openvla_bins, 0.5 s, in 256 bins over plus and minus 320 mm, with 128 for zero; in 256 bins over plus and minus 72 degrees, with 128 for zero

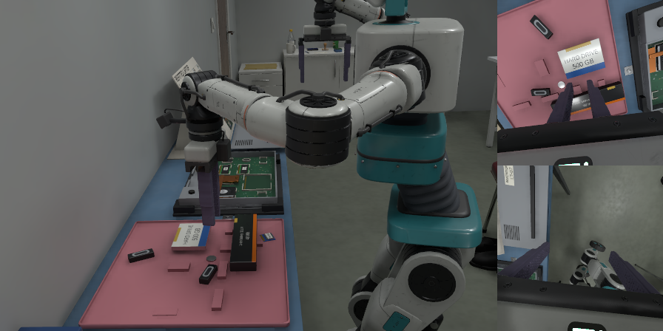R 244 -284 1536, 4 94 35, 100 -3 -5, 128. L -75 100 960, 4 93 36, 19 -36 91, 30. Base. Camera 503, -4 -94 -35

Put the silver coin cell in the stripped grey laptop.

128 128 128 128 128 128 255 128 145 114 129 130 129 59 128 128 128
